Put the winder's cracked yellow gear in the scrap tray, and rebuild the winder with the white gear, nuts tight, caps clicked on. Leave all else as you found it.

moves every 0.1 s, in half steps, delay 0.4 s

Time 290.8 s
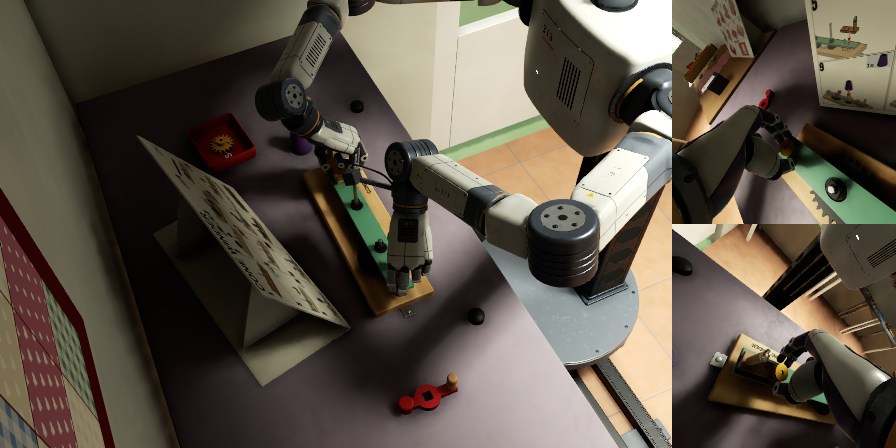C553 R487796508498599485598505521026t515526624i523568625m506567625r490541566l479539560e496739580 L514798445500600500509500600025t515473624i524433625m506433625r490460566l479461559e569728411

R500500500500510500500i500496500m500500499 L500500500500508500500t501484495i498507497m500508496r500500498l500499498
R500500500500524500500t500506499i500499500m500496499 L500500500500520500500t501479493i498509496m499510496r500500497l501500497
R500500500500544500500t501516496i499494497m500490497r500500498l500501498e503500539 L500500500500536500500l501499497
R502500499500574500500t502523493i498491496m499487495r500500497l501500497 L500500500500562500500t501481494r500500497l501499497
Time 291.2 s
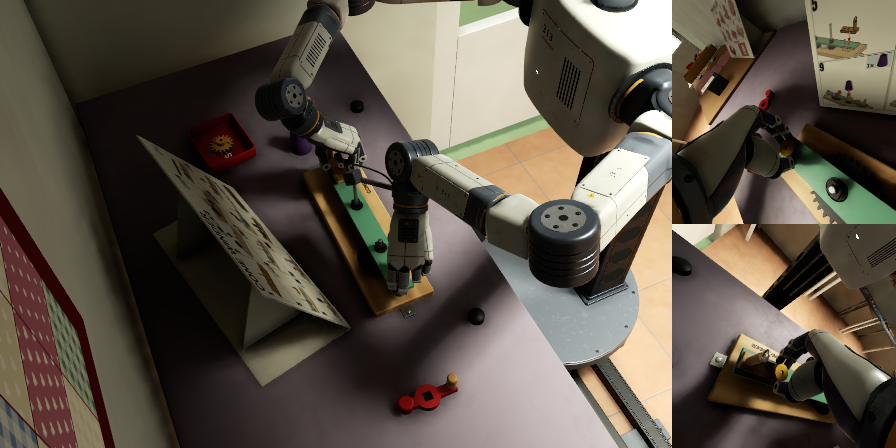C553 R487796508498599485598505519023t515526625i524564626m506564626r490541566l479539560e496739580 L514798445500600500510500599022t515473625i524437626m506435625r490460566l479461559e569728411

R502500499500602500500t502523492i498489496m499486494l501501497e511492584 L499500498500584500500t501479493i498511497m500510496r500500497
R502500499498614501500t502525491i498488496m499484493r500500497l501501497 L501498498500594500500t501476492i498512497m500511496l500500498e572488455
R501500498498616501500t502526490r500500497 L502498499500594500500t501473490i498513496m500512495r500500497l500500498
R499500498498608501500l500500498e521474569 L501500498500588500500l500500498
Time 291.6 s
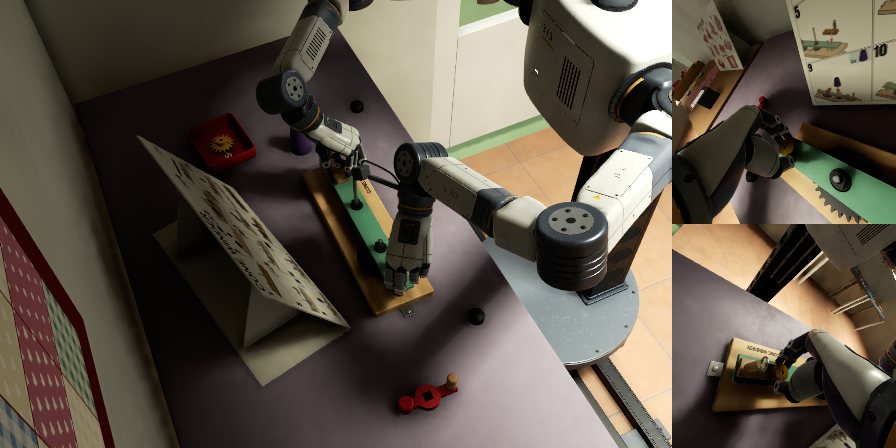C553 R487796508493599487599505487019t516529624i524563625m506564626r490541564l479539558e496739588 L514799445500600500536500593019t516471624i524437625m505436625r490460563l479460556e574727407

R499500498498600501500r500500497l500500498e518450547 L499500498501582502500r500499497l500499498
R499500498498590501500e515424523 L499500498501574502500t500474490l500499498
R498500499500580500500i498487496r500501497l500501498e512420505 L499500498500566500500
R498500499500570500500 L499500498502558499500r499499499l500499499
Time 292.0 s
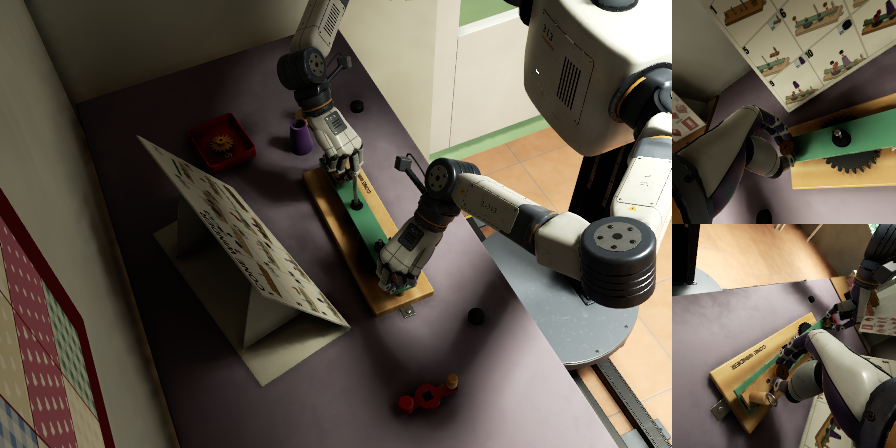C553 R487796508486599496559506420018t516530624i523563625m506564626r490541561l479540555e500735604 L514798445501600500586500552019t516470624i524437625m506436625r491460559l479460553e589725398

R498500501500568500500t501522492i499489496r499501498l500501498 L499500498502556499500e531490491
R498500501500568500500t500518494i499491497m500487495r499501498 L501500498500556500500e518478499
R498500501500568500500t500521493i498489496m500485494 L501500498500556500500r500499499
R498500501501570502500t500524491i498488496m499484493r500501499 L499500498500556500500
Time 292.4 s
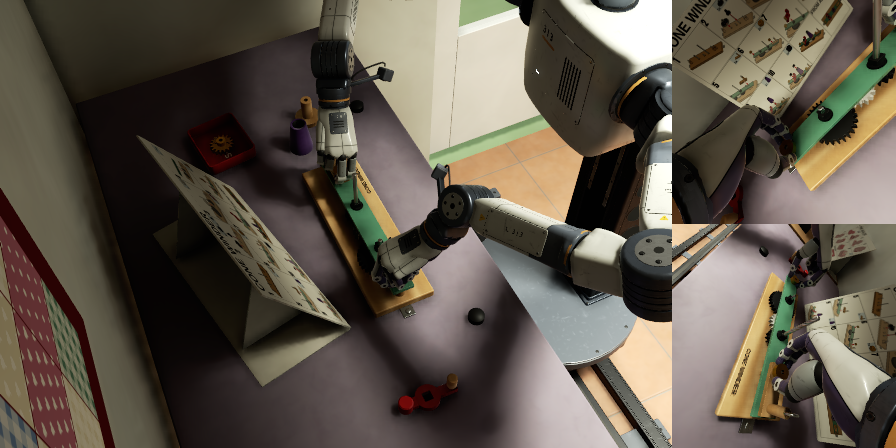C553 R487796508486599505505505400018t516530624i523563625m506564626r491541558l479541552e502721607 L514799445500600500600500506018t516470624i524437625m506436625r490459557l479459551e599725394

R498500501502572501500t500521493i498489497m499485494r500501499 L499500498500556500500
R498500501502574499500t501524492i498488496m499484493 L499500498500558500500e504536493
R496500501500574500500t501525491m499483492 L499500498502560499500t499475490i498514495e500562492
R496500501502580499500e488494439 L499500498502566499500e493574496
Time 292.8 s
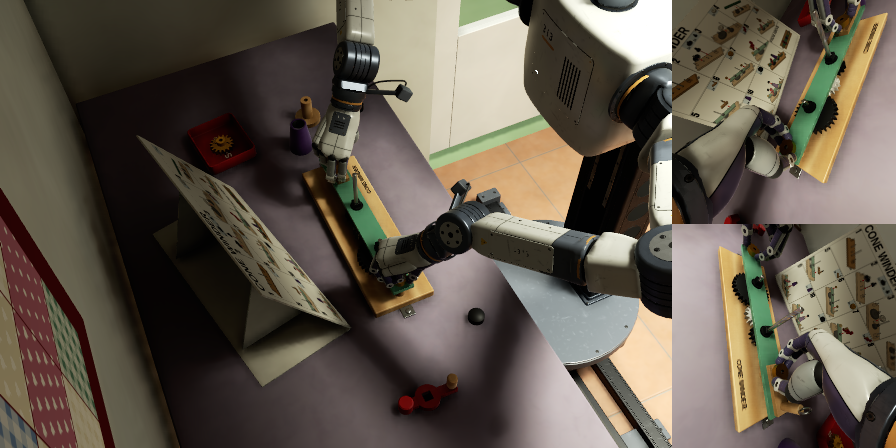C553 R487796508490599511451505413018t516530624i524563625m506564626r490542556l478542551e502717603 L514799445500600499592500461018t516470624i524437625m506436625r490458556l478458551e602722394

R497500503502596499500t501523492i498489496m499484493 L500500500500578500500
R497500503502608499500t501525490i498488495m500483492e489498409 L500500500500588500500t497475490
R497500503502616499500i498488496 L500500500501596498500
R497500505502608499500i498489496e497510413 L501500502501590498500t494476491i498516495
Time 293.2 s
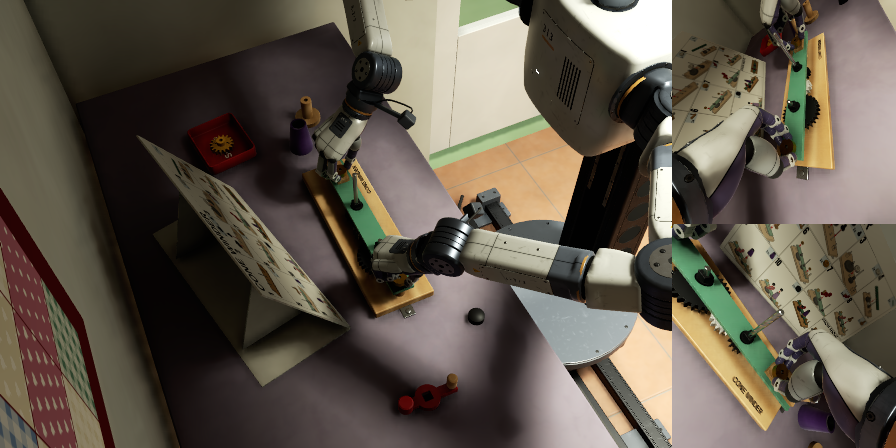C553 R487796508497599514417505445018t516530624i524562625m506564626r490543556l478542551e499718593 L514799445500600499571500429018t518469624i524436625m506436625r490457556l478458551e601732393

R499500504502584499500t504526490i498490497 L501500502502572499500
R502498506502556499500 L505498503500548500500t496477491i498518494m501509496
R504498507502528499500t509528490i498493498 L507498502499524498500
R504498505
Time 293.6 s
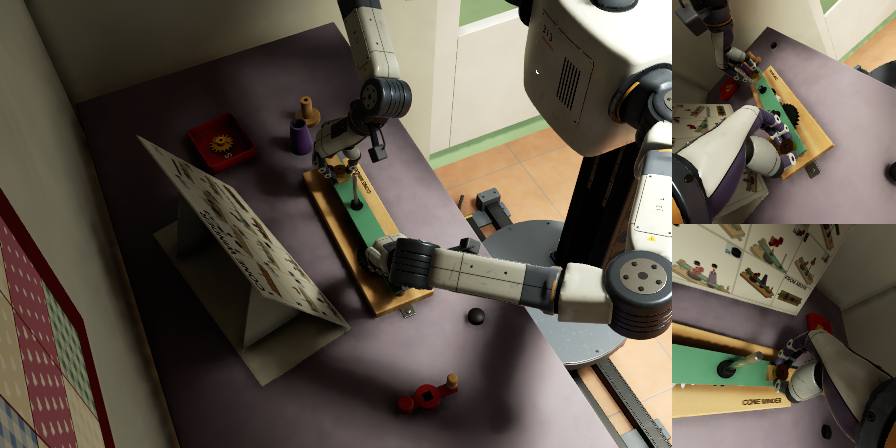C553 R487796507508599511402505519018t512529624i524560624m507564625r490543556l478542551e498719575 L513799444500600500515500401018t517469624i524434626m505438624r490457556l478458551e590739396

Rt511528490
hold
Rt507517495i498495498m499490496 Lt496485495i498511497m500504498
Rt500503499i500499499m500498499 Lt499497500i500502500m500501500
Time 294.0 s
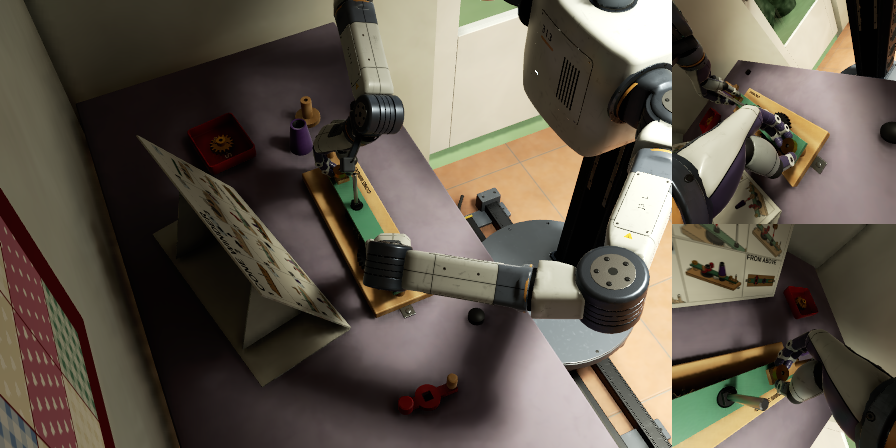C553 R486796507510599510410505543018t510529624i525560625m507563625r490543556l478542551e498720570 L513799444500600501493501400017t517469624i525434626m506439624r490457556l478458551e585740399

Rt499498500i500502500m500502500 Lt500502500i500498500m500498500
Rt499496500i500504500m500504500 Lt500504500i500496500m500496500
Rt501493500i500508500m500508500r500499501l500499501 Lt499507500i500492500m501492500r500501501l500501501
Rt503488500i499515500m500512500r500499502l501498503 Lt499521500i499482499m501478500r500503503
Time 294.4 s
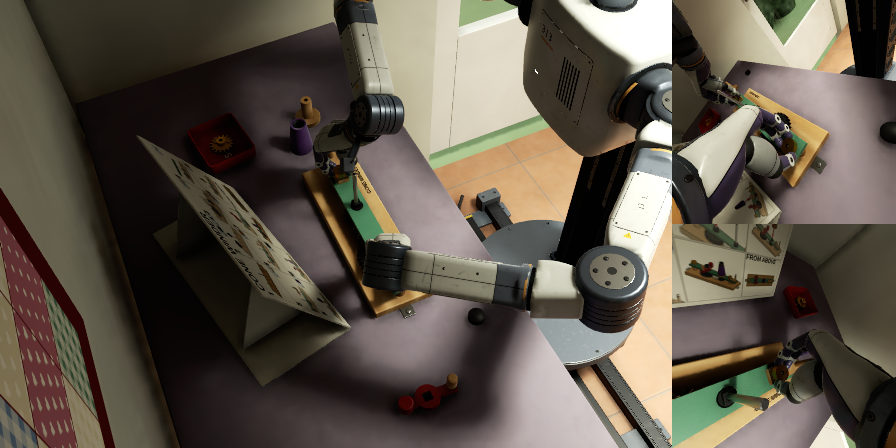C553 R487796507510599510410505543019t510528624i525560624m507564625r490543556l478542551e498720570 L513799444500600501493501400018t517470624i525434626m505439624r490457556l478458551e585740399

Rt504491500m499509500r500498506l500498505 Lt499522500i499482499m501473500r500502506l500502505
Rt503496500i498507500r500499504 Lt499515500m501483500l500501504
Rt502500500 Lm500495500r500500503l501502504
Ri499499501r500500505l501500502 Lr500500502l501501504
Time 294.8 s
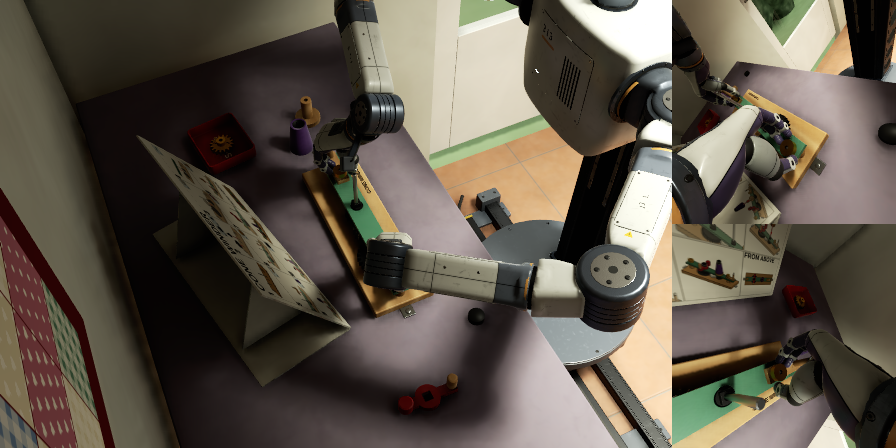C553 R487796508510599510410505544041t512518624i525574625m507574625r490541557l479540553e498720571 L514798445500600500493500400049t516484625i525420626m506422625r490460558l478459552e585740399

Lr500500502
Rl501500502 Lr500500502
Rl500500502 Lr500500502
Rr500500501 Lr500500502l500500501
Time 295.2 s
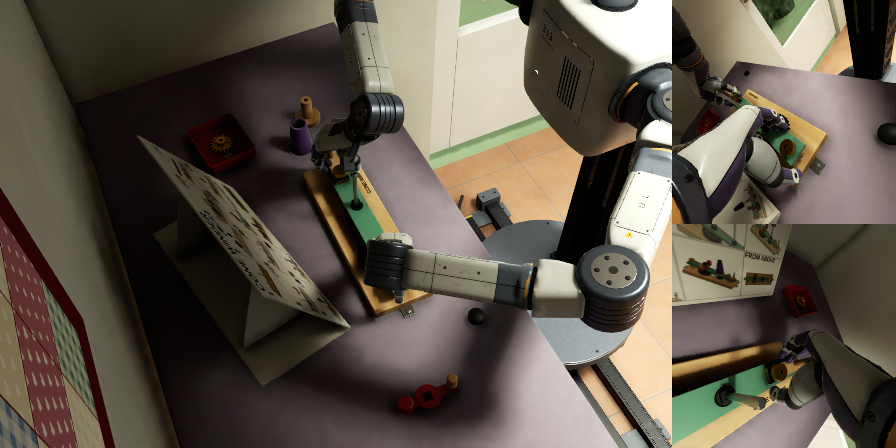C553 R487796508511599510410505544046t514516624i524577625m506577625r490540562l478539556e498720571 L514798445500600500493500400068t515494624i524412625m506411625r490460563l479461557e585740399

R500492500 L500494500
R500472500 L500474500
R500450500 L503460495498498501500
R501432502e509460510 L505460482498494501500
R497430511500496500500 L507472460500490500500
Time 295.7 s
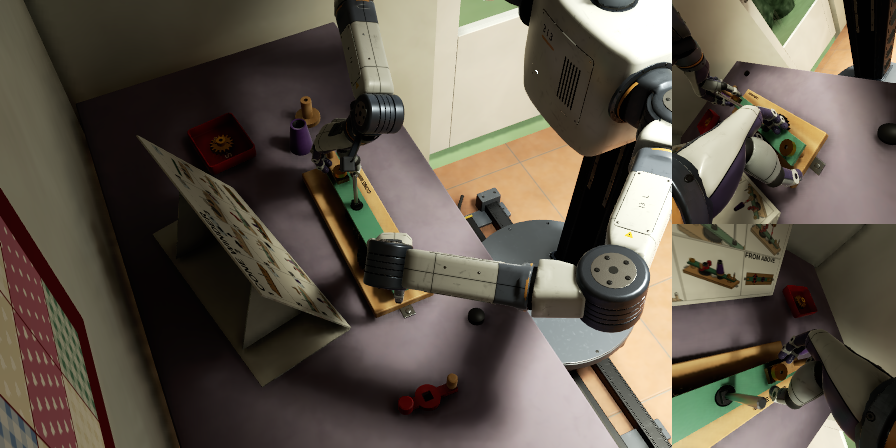C553 R487796508511599510410505544045t514517624i523577626m506577625r490540566l478539559e498720571 L514798445500600500493500400068t515494624i524412625m506412625r490460566l479461559e585740399

R491448532498486501500 L513488431502482499500
R480472558497474503500 L516506409500476500500
R471490584495464504500 L517520403500474500500e550502479
R466504602495456504500 L518526401500474500500
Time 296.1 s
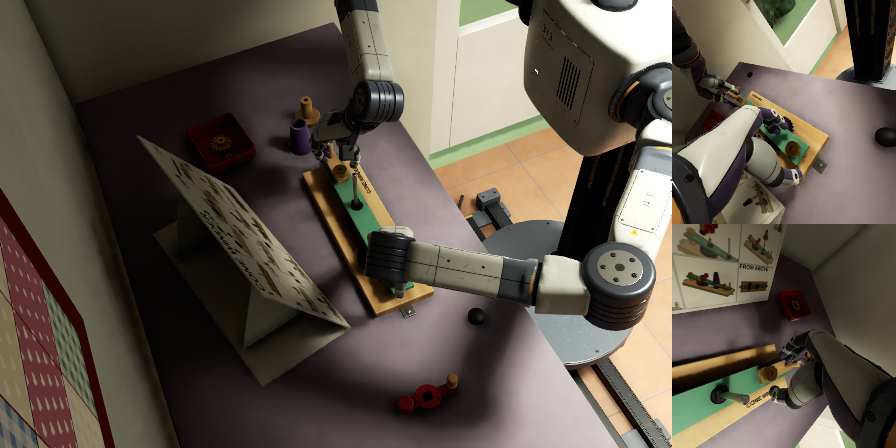C553 R487784508510599510410505543045t514517624i523577626m506577625r490540566l478539559e499713574 L514791442500600500496500400068t515494624i524412625m506412625r490460566l479461560e588737397

R466516609493454504500e537524656 L518530402500474500500
R466524607493454504500e552532656 L518534401500474500500
R466528602493454504500 L518538402498474501500
R466534602492454502500 L518538407498476501500
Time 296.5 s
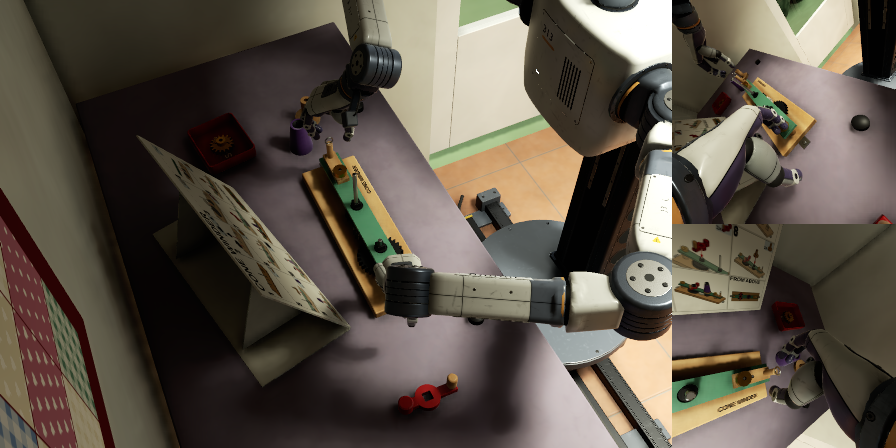C553 R482779522506599509403504524045t514517624i523577626m506577625r490540566l478539559e502713597 L518793423500600500513500401068t515494624i524412625m506412625r490460566l479461560e598738393

R467538604492454500500 L514532423500480500500
R470540595492460500500 L509522447500486500500
R475540577494468502500 L505512474
R482532551496478501500
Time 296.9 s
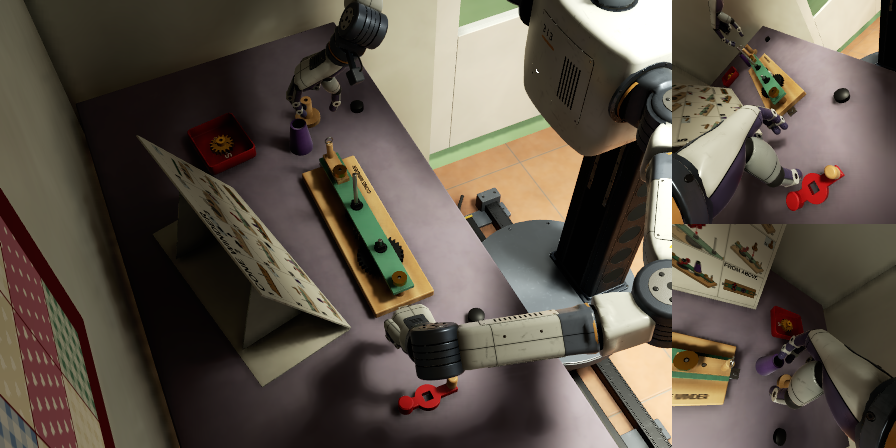C553 R474784544501600505401502489045t514517624i523577626m506577625r490540566l478539559e515722629 L522800403500600500531500405068t515494624i524412625m506412625r490460566l479461560e605741392

R491518524498490501500
hold
hold
hold
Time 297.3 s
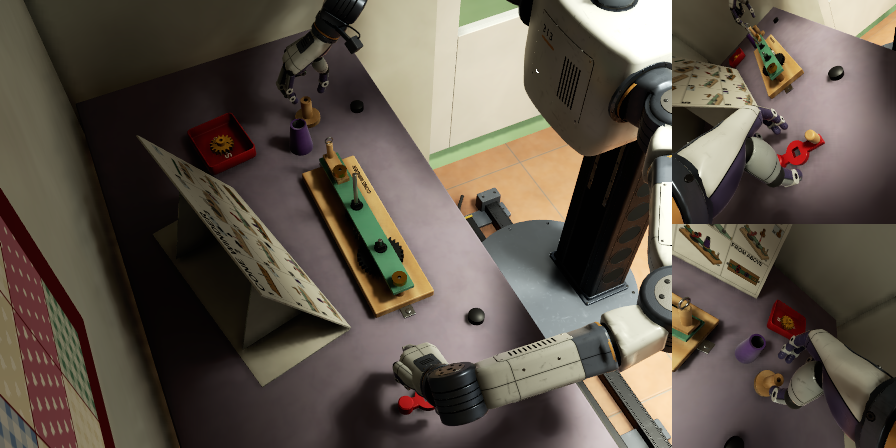C553 R468793562500600500407500462045t514517624i523577626m506577625r490540566l478539559e529732645 L524804393500600500539501408068t515494624i524412625m506412625r490460566l479461560e606743391

hold
hold
R501500498
hold
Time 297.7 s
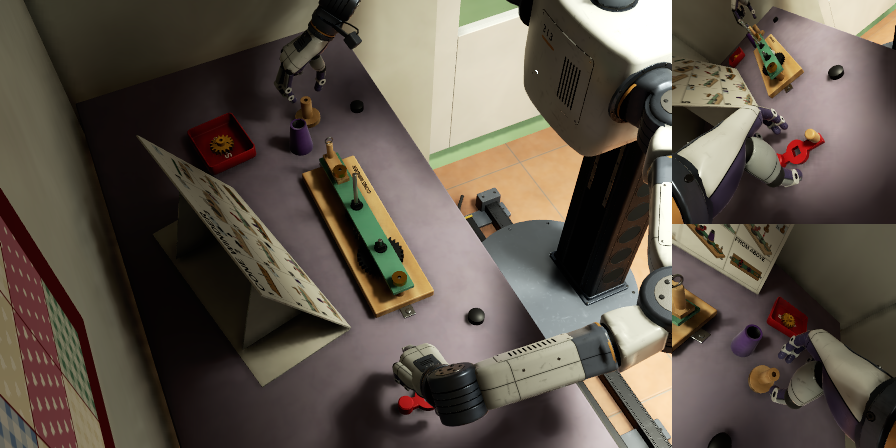C553 R468794563500600500408500461045t514517624i523577626m506577625r490540566l478539559e530732645 L524804393500600500539500408068t515494624i524412625m506412625r490460566l479461560e606743391

hold
hold
R500516500t501505501i500494500m500495500 L502512499t500495500i500506500m500505500
R500532500 L501524498
R500544500i500494500m500495500 L501530498499498498500t500495500i500506500m500505500
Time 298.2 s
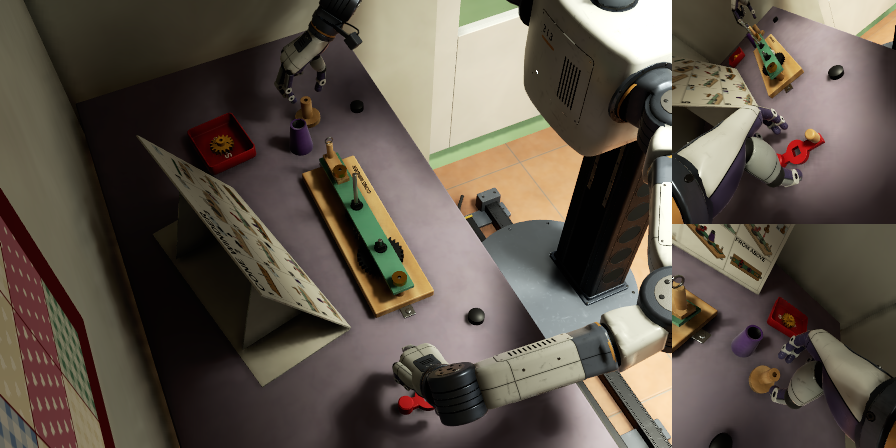C553 R468794563500600500408500461045t514517624i523577626m506577625r490540566l478539559e529732645 L524804393500600500539500408068t515494624i524412625m506412625r490460566l479461560e606743391

R501544502t500505500i500494500m500495500e492500494 L502528499t500496500i500505500m500505500e498504501
R501544502t500506500i500494500m500495500 L502522499t500496500i500505500m500505500e496498501
R500536500i500493500m500495500 L500516500t500496500i500505500m500505500e496504501
R500532500t500506500i500493500m500495500 Lt500496500i500505500m500505500e498502501
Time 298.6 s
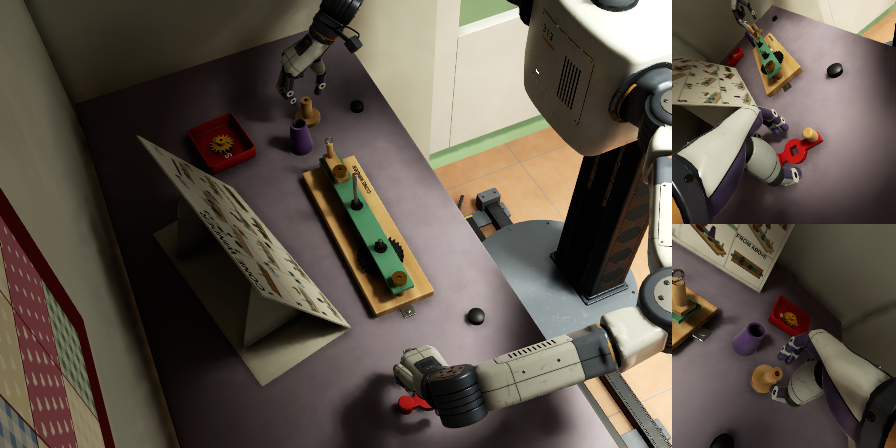C553 R468798563500600500408500461037t515521625i523571626m506573625r490540566l478539559e529733645 L524807393500600500539500408059t515490624i524417625m506416625r490460566l479461560e605745392

R500522500t500506500i500493500m500495500 Lt500496500i500505500m500504500
R500512500t500506500i500493500m500495500 Lt500496500i500505500m500504500
Rt500500499i500498499m500497500 Lt500496500i500504500m500504500
Rt501511497i499494498m500496498r500500499 Lt500496500i500504500m500504500
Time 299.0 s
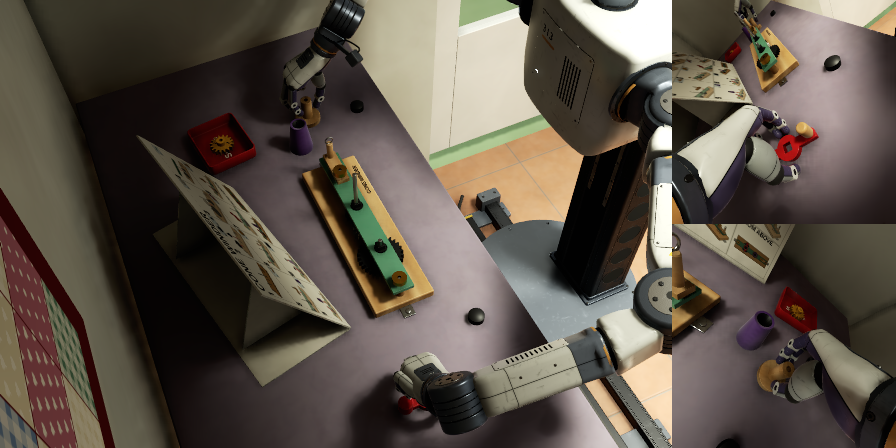C553 R468807563500600500408500461024t515526625i523564626m506567625r490540566l478539559e527733643 L524812393500600500540500408049t515486624i524423625m506422625r490460566l479461560e605745392

Rt502521493i498491496m500492496r500500497l501500497 Lt500501500i500499500m500504500
Rt503528489i498487495m499488494 Lt500491498i499504499m500503499r500500499l500499499
Rt503527490i498488495r500500497 Lt501480496i499508498m500507498r500500497l501500498
Rt502526490r500500497l501500498 Lt501476495i499510498m500508497l501500497
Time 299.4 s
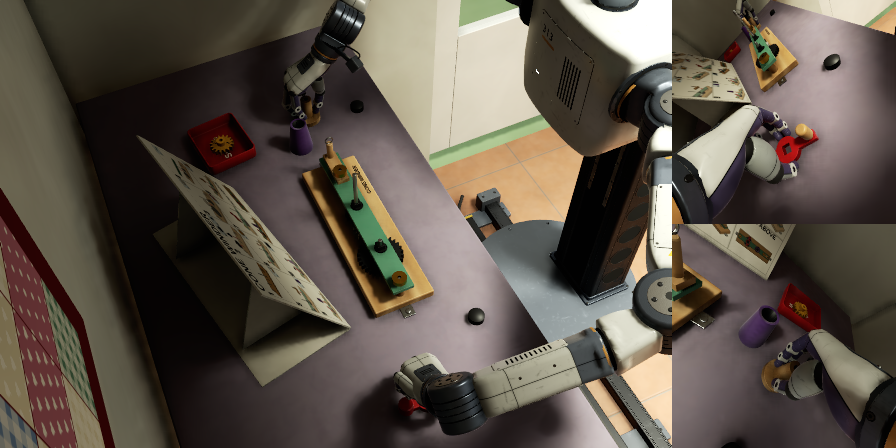C553 R468809563500600500408500461018t515528625i524559626m506563626r490540566l478539559e526734643 L524812393500600500540500408040t515483625i524428625m506427625r490460566l479461560e605745392

R500498500m500486494r500500497l500500498 Li499511498m500510497r500500497l501500497
R500494500r500500497l500500498 L500496500t502478495i498512498m500512497r500500497
R500490500r500500497l500500498 L500490500t502477494i498513497m500512496r500500497l501500498
R500484500 L500484500r500500497l500500498
